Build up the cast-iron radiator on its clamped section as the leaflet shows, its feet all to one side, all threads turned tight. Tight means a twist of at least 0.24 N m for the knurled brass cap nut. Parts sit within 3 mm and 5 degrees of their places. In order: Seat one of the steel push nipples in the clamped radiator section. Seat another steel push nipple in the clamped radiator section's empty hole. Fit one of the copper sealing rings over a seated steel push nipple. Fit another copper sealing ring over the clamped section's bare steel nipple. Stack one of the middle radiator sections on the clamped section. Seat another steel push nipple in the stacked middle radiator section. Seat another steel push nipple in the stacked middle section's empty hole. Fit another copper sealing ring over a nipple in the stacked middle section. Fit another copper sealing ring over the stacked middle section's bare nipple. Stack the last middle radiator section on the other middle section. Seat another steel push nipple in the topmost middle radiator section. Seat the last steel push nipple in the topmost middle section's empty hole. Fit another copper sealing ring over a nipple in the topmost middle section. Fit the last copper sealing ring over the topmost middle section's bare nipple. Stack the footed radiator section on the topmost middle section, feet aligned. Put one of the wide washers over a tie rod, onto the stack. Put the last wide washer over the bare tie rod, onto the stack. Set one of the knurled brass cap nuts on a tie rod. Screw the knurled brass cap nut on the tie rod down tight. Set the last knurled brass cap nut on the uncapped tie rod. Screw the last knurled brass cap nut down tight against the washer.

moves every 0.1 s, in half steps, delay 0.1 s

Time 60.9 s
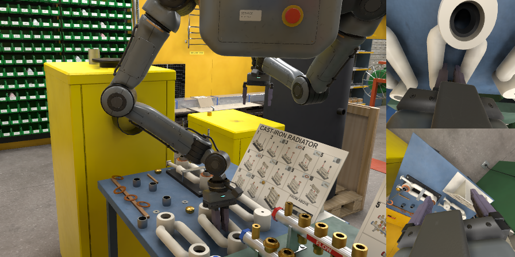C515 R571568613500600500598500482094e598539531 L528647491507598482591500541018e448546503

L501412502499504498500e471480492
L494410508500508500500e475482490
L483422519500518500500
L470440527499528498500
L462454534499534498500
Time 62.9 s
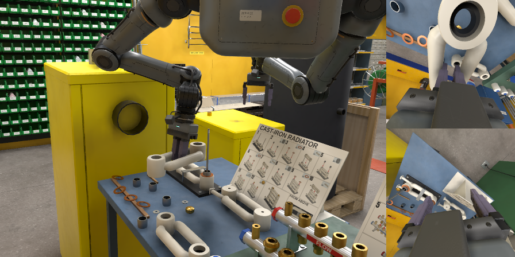C515 R571568613500600500598500482094e598539531 L491600523487598486573500432018e431515546

L474462542500534500500e495452526
L477464544501536502500e496452532
L481466545500536500500e500450531
L486466545500534500500e504450530
L490466546500534500500e508452529
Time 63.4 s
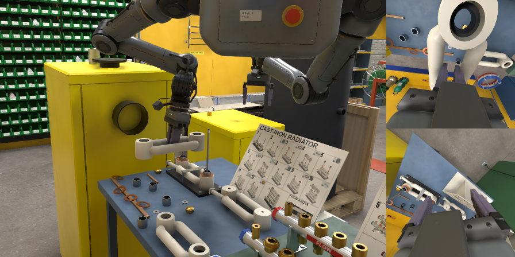C515 R571568613500600500598500482094e598539531 L485593534483598491545500411018e429501554

L495466549500536500500e513450532
L499466550500536500500e518448534
L504468551500534500500e517450533
L508470552500534500500e521452531
L511470553502536499500e524446533
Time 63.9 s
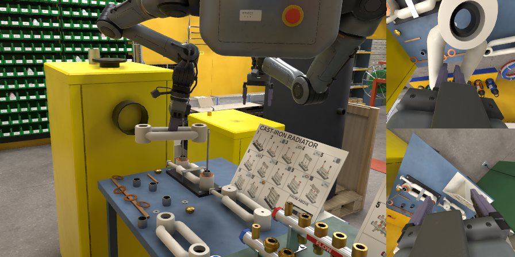C515 R571568613500600500598500482094e598539531 L484586547481598498511500401018e432488562

L515470554502536501500e523456531
L519470555501534502500e521470523
L524472556500534500500e525464522
L524472558500536500500e527458524
L524472558502536499500e524466520
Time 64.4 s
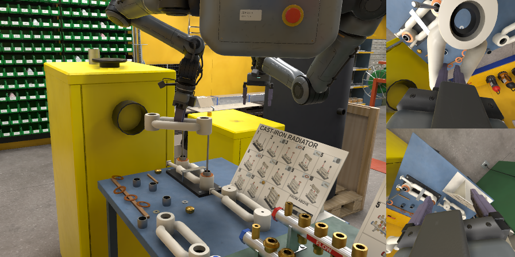C515 R571568613500600500598500482094e598539531 L490580562482598505475500403018e439478569

Re499498498 L526472557502534499500
L526472555501534502500e518480512
L529470558502536501500e518482512
L526474555500534500500
L526472555500534500500
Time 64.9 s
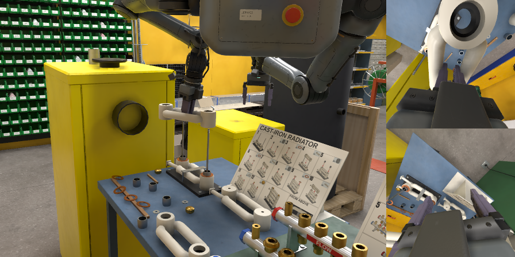C515 R571569613500600500598500482094e598538531 L497575577484598511442500418018e444472573

L527472559502536499500
L529472558502534499500
L524478549502530501500
L521486544502526501500
L515508531500518500500
